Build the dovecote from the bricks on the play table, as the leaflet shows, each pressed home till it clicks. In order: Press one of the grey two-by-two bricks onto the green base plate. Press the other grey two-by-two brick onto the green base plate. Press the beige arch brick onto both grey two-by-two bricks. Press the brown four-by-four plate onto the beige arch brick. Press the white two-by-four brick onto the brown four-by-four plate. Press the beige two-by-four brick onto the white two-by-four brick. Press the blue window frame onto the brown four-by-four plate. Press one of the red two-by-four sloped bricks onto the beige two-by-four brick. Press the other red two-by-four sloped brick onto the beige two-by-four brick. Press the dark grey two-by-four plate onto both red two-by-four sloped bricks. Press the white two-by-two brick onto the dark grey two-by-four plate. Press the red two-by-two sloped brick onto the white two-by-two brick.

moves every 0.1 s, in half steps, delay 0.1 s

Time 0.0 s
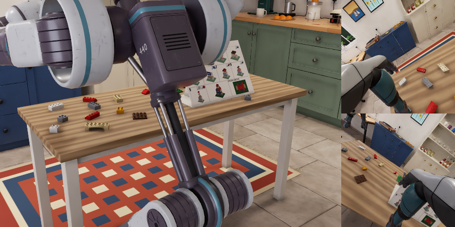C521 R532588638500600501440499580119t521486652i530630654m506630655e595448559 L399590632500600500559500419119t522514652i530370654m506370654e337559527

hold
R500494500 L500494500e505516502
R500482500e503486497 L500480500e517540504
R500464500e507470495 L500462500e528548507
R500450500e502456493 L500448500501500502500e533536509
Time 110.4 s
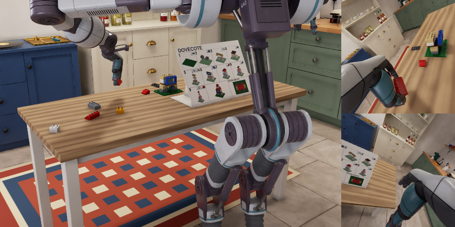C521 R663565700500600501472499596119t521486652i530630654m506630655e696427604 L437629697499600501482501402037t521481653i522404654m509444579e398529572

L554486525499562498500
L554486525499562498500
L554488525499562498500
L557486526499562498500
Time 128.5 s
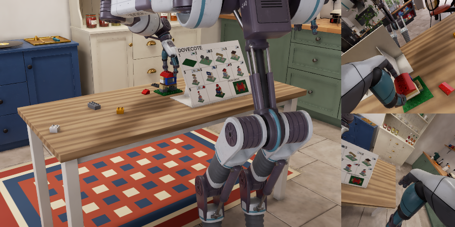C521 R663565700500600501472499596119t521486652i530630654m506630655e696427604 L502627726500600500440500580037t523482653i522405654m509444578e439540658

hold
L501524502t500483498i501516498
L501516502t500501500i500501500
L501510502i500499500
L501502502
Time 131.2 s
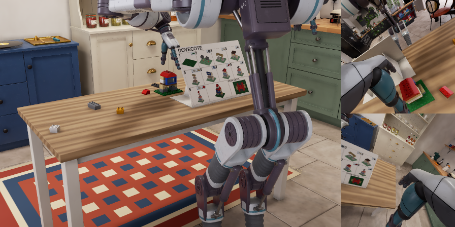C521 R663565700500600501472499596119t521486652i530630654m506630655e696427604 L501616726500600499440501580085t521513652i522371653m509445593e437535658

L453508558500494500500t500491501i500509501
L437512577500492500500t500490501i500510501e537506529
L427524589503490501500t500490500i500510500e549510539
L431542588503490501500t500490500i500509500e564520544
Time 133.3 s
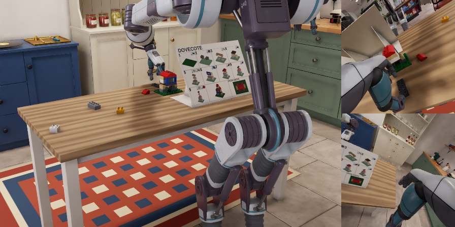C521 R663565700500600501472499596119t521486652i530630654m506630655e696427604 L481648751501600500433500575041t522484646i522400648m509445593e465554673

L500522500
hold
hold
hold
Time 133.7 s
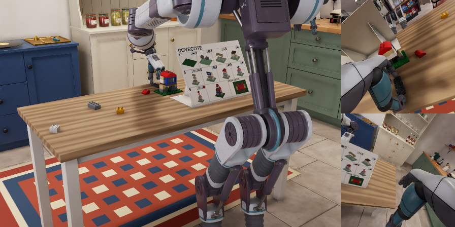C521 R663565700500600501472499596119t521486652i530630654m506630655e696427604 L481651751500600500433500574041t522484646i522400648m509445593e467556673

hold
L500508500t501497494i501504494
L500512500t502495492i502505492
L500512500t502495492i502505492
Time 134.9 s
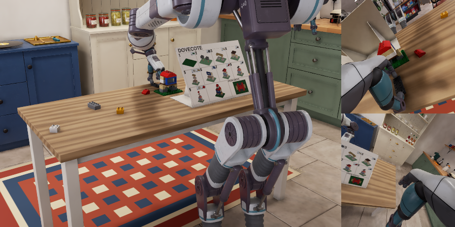C521 R663565700500600501472499596119t521486652i530630654m506630655e696427604 L481651751500600500433500575032t523478640i524406641m509445589e467556673

L500452500t500496498i500504498e468466495
L503424497t500495499m500500499e452450490
L505400492t500494499i500505499e439438485
L514386480500502500500t500493499i501506499m500500498e429434475
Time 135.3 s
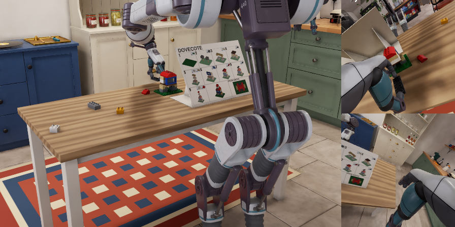C521 R663565700500600501472499596119t521486652i530630654m506630655e696427604 L481637751500600500433500575033t523479639i524406640m509445588e458547670

L525388463498504501500i501507498e428436467
L542408435496506501500t501492498e425446460
L556432415496508501500e430460456
L559456407496508500500t501491498i501509498m500500499e441472458
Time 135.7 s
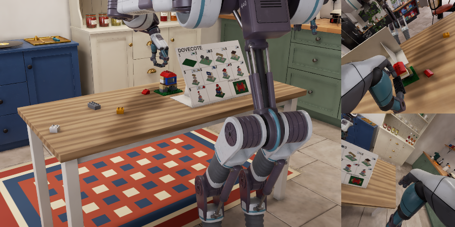C521 R663565700500600501472499596119t521486652i530630654m506630655e696427604 L489618739497600500436498577033t524478639i524406640m509445587e443535663

L555468413496508500500e454480464
L543500433496506500500t500489497i501510497m500500498
L528528455496504500500
L514538480t500488497i502511497
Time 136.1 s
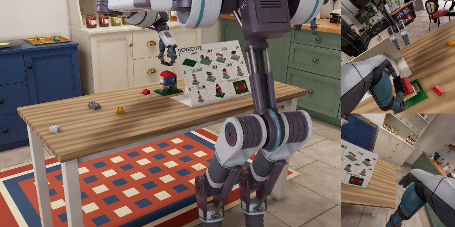C521 R663565700500600501472499596119t521486652i530630654m506630655e696427604 L498617725497600499440499580033t524478639i523406640m509445585e436534657

L504534494
L500520500t500487497i502513496m500500499
hold
Lt501485497i502514496m500500498
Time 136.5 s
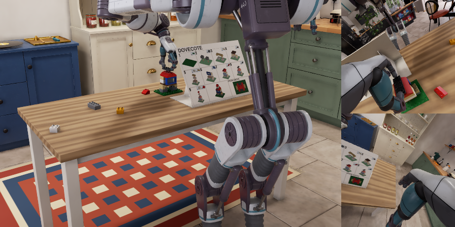C521 R663565700500600501472499596119t521486652i530630654m506630655e696427604 L498621724497600498440500580033t524478639i524406640m509445584e437537657

hold
Lt501484496i502515495
hold
Lt500483496i502517495m500500499
Lt500482495
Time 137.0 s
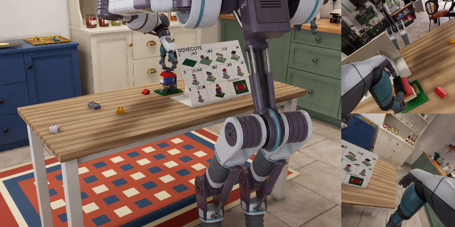C521 R663565700500600501472499596119t521486652i530630654m506630655e696427604 L498621724497600498440500580032t524478639i524406640m509445582e437537657

hold
Lt501481495i503518494m500499499
hold
L502504499t501479494i503520493m500500498
L502508499504502500500
L502512499
L502510499
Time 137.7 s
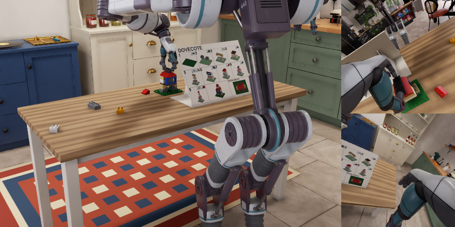C521 R663565700500600501472499596119t521486652i530630654m506630655e696427604 L498623724497600500441499580033t524478639i524406640m509445580e436537657

L500508500
hold
L500502500
L500502500
hold
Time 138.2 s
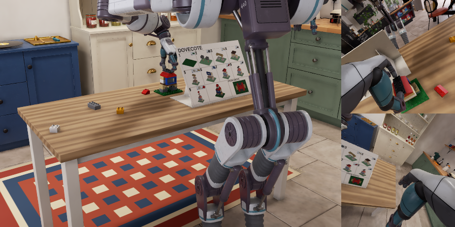C521 R663565700500600501472499596119t521486652i530630654m506630655e696427604 L499624724497600500441499580033t524478639i524406640m509445580e436538657

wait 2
L500500500
Le501492502
L500502500
L501506502
L500510500
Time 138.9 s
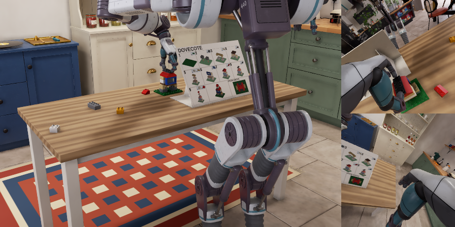C521 R663565700500600501472499596119t521486652i530630654m506630655e696427604 L499624724497600500441498580033t524478639i524406640m509445580e437537657

L500514500
L500518500
L500520500
L500524500
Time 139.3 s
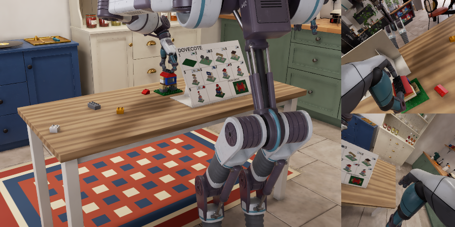C521 R663565700500600501472499596119t521486652i530630654m506630655e696427604 L499624724497600500441498580033t524479639i524406639m509445580e437538657

L500524500
L500528500
hold
hold
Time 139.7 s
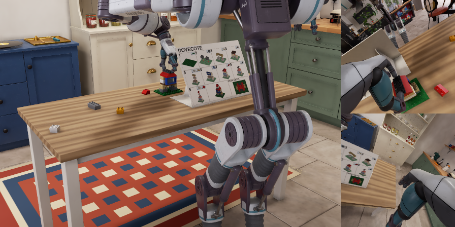C521 R663565700500600501472499596119t521486652i530630654m506630655e696427604 L499625724497600500441498580033t524479638i524406638m509445580e437538657

hold
L498518501t500488498i501511498
L498512501t499500500i500501500
L498506501t500501501i500500501
L500502500t498501502i499499503
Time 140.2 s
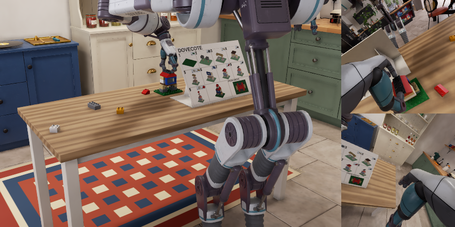C521 R663565700500600501472499596119t521486652i530630654m506630655e696427604 L499625724497600500441499580034t524480638i524406638m509445580e437538657

L500498500t498501503
L500496500t497501504i499498504
L501482502t498506509i499497508m500500501
L501468502t499507512i498494514m500501506e496476500
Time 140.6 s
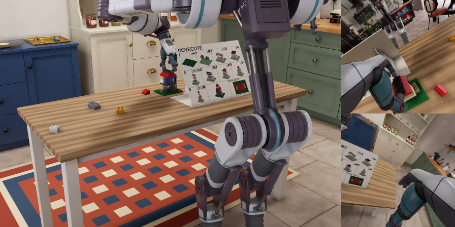C521 R663565700500600501472499596119t521486652i530630654m506630655e696427604 L499624724497600500441499580039t521483644i522403645m509445580e437538657

L500452500t500507509i499490511m500500507
L499450498t502504504i500492504m500500508
L500466500t501503501m500500507
L500488500500500500500m500500505
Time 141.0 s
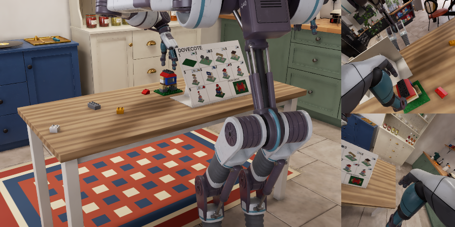C521 R663565700500600501472499596119t521486652i530630654m506630655e696427604 L499615724497600500441498580051t522490653i522392655m509446589e435533656

Lt500502500m500500503
Lt500501500
hold
Lt500501500i500499500
Lt499506501i499494501m500500501
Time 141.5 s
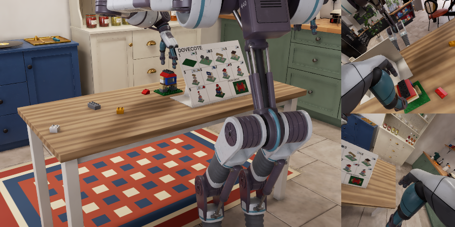C521 R663565700500600501472499596119t521486652i530630654m506630655e696427604 L499615724497600500441498580053t522492653i522392654m509446592e435533656

Lt499513500i499486500
Lt500517499i500483499
Lt500515498i501487498
L500500500i501493498
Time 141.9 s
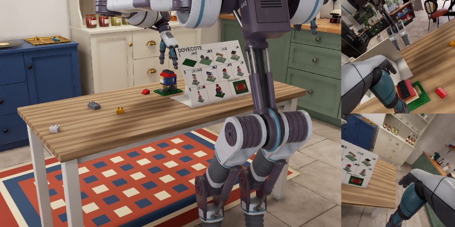C521 R663565700500600501472499596119t521486652i530630654m506630655e696427604 L499615724497600500441498580080t521510653i521373653m509446593e435533656

Lt500504499
hold
hold
L486502486500496500500t500492501i499503500
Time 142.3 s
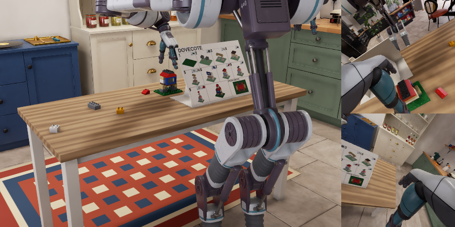C521 R663565700500600501472499596119t521486652i530630654m506630655e696427604 L499615724497600500441498580082t521513652i522376654m509446593e435533656

L469504469500494500500t500488501i500506500
L445506444500488500500t500486501i500508500e441494439
L431508424499484498500t500488501i500507499e426492417
L417508409499482498500t500489500i500508499e419492398
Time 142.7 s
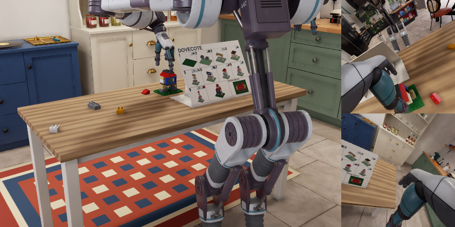C521 R663565700500600501472499596119t521486652i530630654m506630655e696427604 L487616712497600500434498575060t521496653i521387655m509446593e425532645

L413508405499482498500t500489500i500509500e421496387
L412508403499480498500t500489500i500510500e428496384
L415512399497480499500t500489500i500510500e433494378
L415510399497480499500t500490500i500510500e441490377
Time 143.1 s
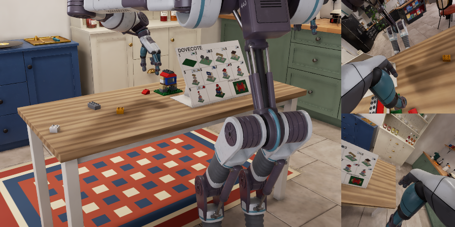C521 R663565700500600501472499596119t521486652i530630654m506630655e696427604 L470618692498600500424499565040t521483653i522400655m509446593e410531621

L415512399499482498500t500498500i500503500m500500499
L413508400499482498500t501489499i501513499m500500497
L415510399499482498500t500501500i500502500m499500500
L417510399497480499500t500501500i500501500m500500501e473488371
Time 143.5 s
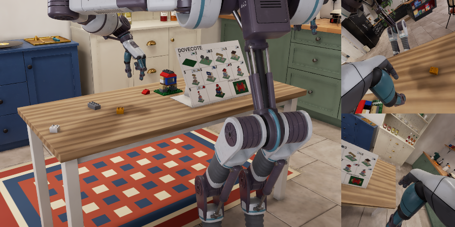C521 R663565700500600501472499596119t521486652i530630654m506630655e696427604 L453620672499600500416499555030t522477653i522408655m508446592e401530595

L417510399498480501500t499502500e481482375
L417510399498482501500e487482375
L419510398499482498500t500499500e494486376
L419512398499482498500e501486382
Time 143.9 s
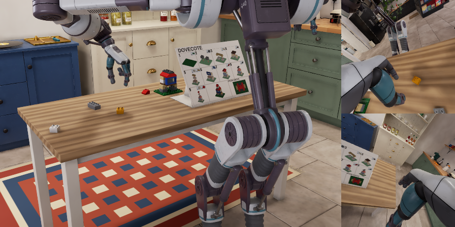C521 R663565700500600501472499596119t521486652i530630654m506630655e696427604 L436622651500600499410500543032t521478653i522406655m509446593e398527569

L417510399500480500500
L419510398500480500500
L419510398498480501500
L419510398497482499500
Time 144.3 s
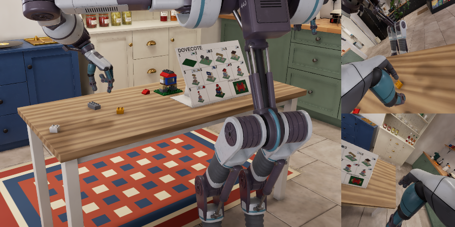C521 R663565700500600501472499596119t521486652i530630654m506630655e696427604 L422624633500600500405501531032t521478653i522406655m509446593e400523546

L419510398499482498500
L418510396500482500500
L418510396500480500500e525484420
L419508398500480500500e526490428
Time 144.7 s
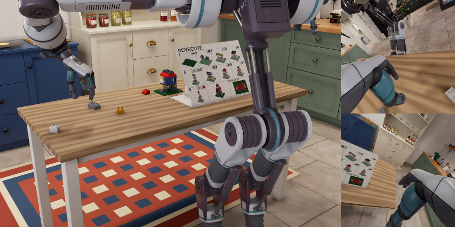C521 R663565700500600501472499596119t521486652i530630654m506630655e696427604 L406626612502600500402502519032t521478653i522406655m509446593e405519529

L420510400500480500500e525492437
L424512405500482500500e521492449
Re500498500 L432518415498484501500
L450532440498488501500
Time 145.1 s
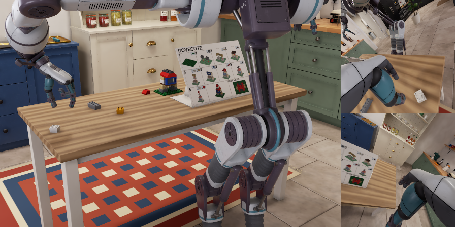C521 R663565700500600501472499596119t521486652i530630654m506630655e697427604 L390628593502600500400502505032t521478653i522406655m509446593e410518518

L470548464
L487546488501498502500
L495536498
L502518499
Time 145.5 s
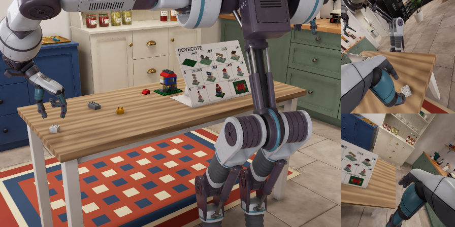C521 R662565700500600501472499596119t521486652i530630654m506630655e696427604 L386638588502600500400502502032t521478653i522406655m509446593e409519520

hold
hold
L500500500
hold
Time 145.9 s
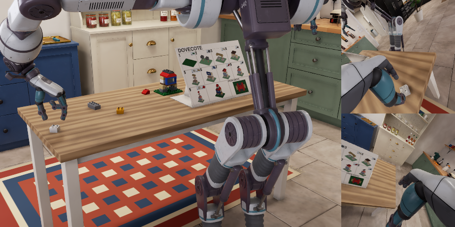C521 R663565700500600501472499596119t521486652i530630654m506630655e696427604 L386638588502600500400502503032t521478653i522406655m509446593e409519520

hold
hold
hold
L499512503t500497500i500504500
L497526503500502500500i500503500
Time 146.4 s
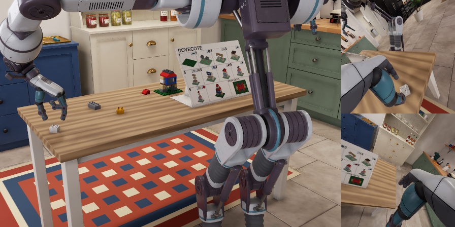C521 R663565700500600501472499596119t521486652i530630654m506630655e696427604 L386639589502600500400502503030t521477653i522408655m509446593e409519521

L497538503t501488498i501512498m500500498
L498540501t500498500i500502500m499500500
L500534500t500497500i500504500
L499524498t499503501i499496501m500500501
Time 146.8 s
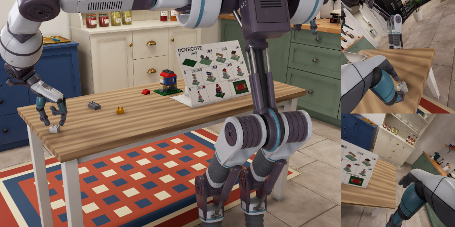C521 R663565700500600501472499596119t521486652i530630654m506630655e696427604 L386646589502600500400502503022t522472653i522413654m508446592e406520526

L500512500i500498500
hold
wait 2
Lt500498500i500501500
L500502500t500494500i500504500
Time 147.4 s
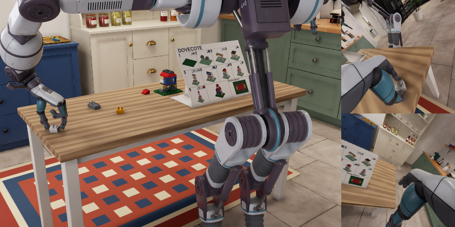C521 R663565700500600501472499596119t521486652i530630654m506630655e696427604 L386648589502600500400502503024t521473653i522411654m509446592e406520527

hold
L500502500t500495500i500504500
Lt500496500i500504500
L500496500t500496500i500504500
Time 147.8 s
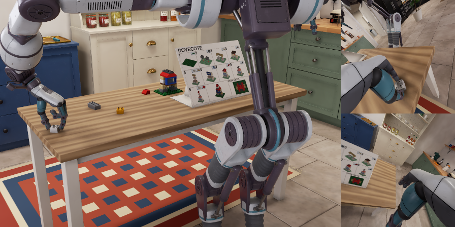C521 R663565700500600501472499596119t521486652i530630654m506630655e696427604 L386648589502600500400502503015t521466653i523416655m509446592e406520527

L500476500t500501500i500499500
L504456505500502500500t500492498i501508498m500500499
L522440530500506500500t502483495i503517495m500500496
L543438558499510498500t503476493i504523493
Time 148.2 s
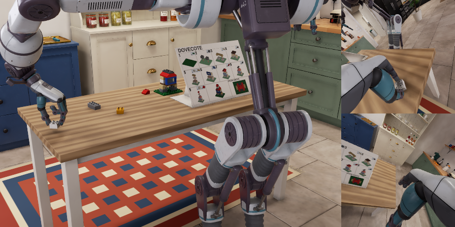C521 R663565700500600501472499596119t521486652i530630654m506630655e696427604 L389639592502600500400502506012t522464653i523418654m509446590e408519523

L563448587499514498500t502477493m500500496
L571464604498516501500i503522493m500500496
L578474612498518501500m500500496
L578476612499520498500m500500496
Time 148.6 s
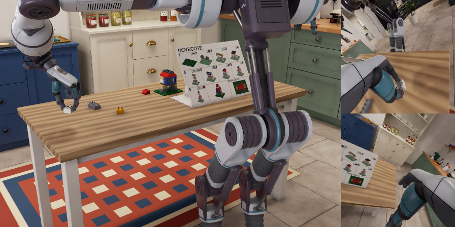C521 R663565700500600501472499596119t521486652i530630654m506630655e696427604 L401632610501600499401501516012t521464653i523418654m509446586e405520530

L579474609501520497500
L579474609501518497500m500500496
L581476608500518500500
L581476608500518500500m500500497
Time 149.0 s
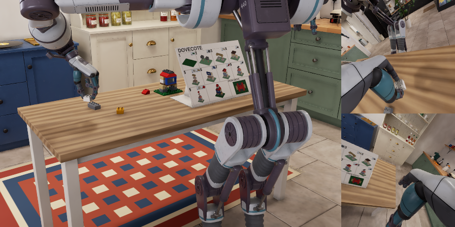C521 R663565700500600501472499596119t521486652i530630654m506630655e696427604 L417627632502600499404502529012t521464653i523418654m509445581e400523547

L581476608500518500500t503478493m500499498e486512604
L583478608501518497500
L584476609502520499500
L584478605502520499500
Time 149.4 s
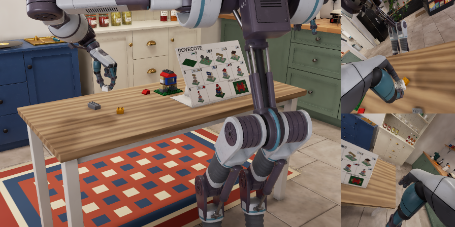C521 R663565700500600501472499596119t521486652i530630654m506630655e696427604 L434622654502600499409502542012t521464653i523418654m509444579e398526569

L584478605500520500500e507504626
L586478604499518498500
L589478605502518499500
L590478603502518499500
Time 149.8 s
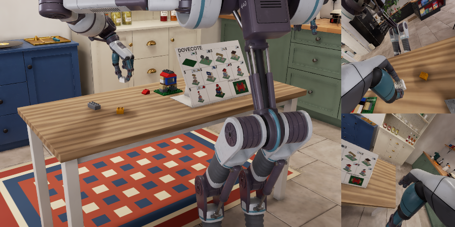C521 R663565700500600501472499596119t521486652i530630654m506630655e695427604 L451617675502600499415502553012t521464653i523418654m509444579e400528594

L591480600502518499500e537506627
L591480600500518500500e544500629
L591478600502518499500e552498626
L592480598502518499500e560502625
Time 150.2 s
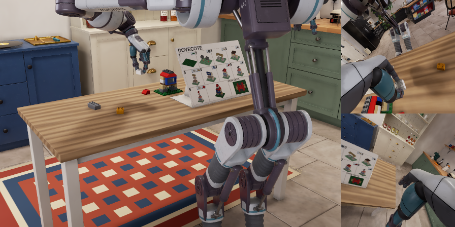C521 R663565700500600501472499596119t521486652i530630654m506630655e696427604 L469613696501600498423502564012t521464653i523418654m509444579e409528620

L594478597502518499500e566500618
L595482594500518500500e574502617
L591482590500516500500e577500608
L585486583502514499500e577500597
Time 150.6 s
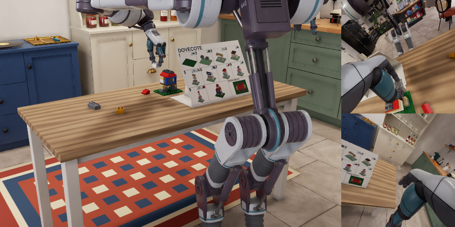C521 R663565700500600501472499596119t521486652i530630654m506630655e696427604 L490609717502600498432503574012t521464653i523418654m509444579e424529644

L566508563502510499500
L546530543503508501500
L520540518
L507536506
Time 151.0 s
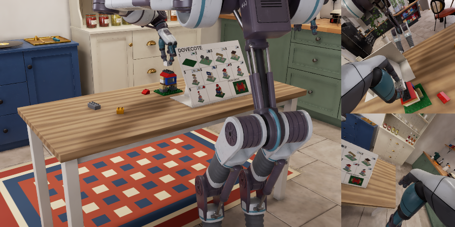C521 R663565700500600501472499596119t521486652i530630654m506630655e696427604 L499614725501600498436502577012t521464653i523418654m509444579e434532655

L497522499
hold
hold
hold
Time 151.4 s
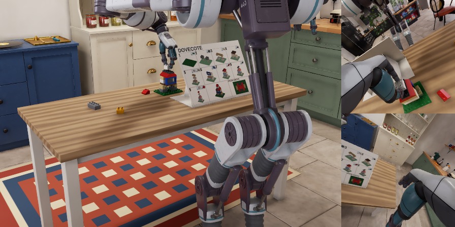C521 R663565700500600501472499596119t521486652i530630654m506630655e696427604 L498616725501600499436502577012t521464653i523418654m509444579e434533655

hold
L500500500
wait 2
L499506503500498500500
L499510503500496500500
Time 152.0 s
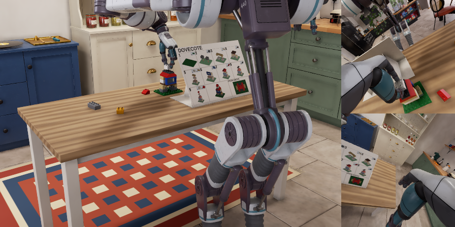C521 R663565700500600501472499596119t521486652i530630654m506630655e696427604 L498616725501600499436502577012t521464653i523418654m509444579e434533655

L499512503
L498508501
L498506501
L500504500
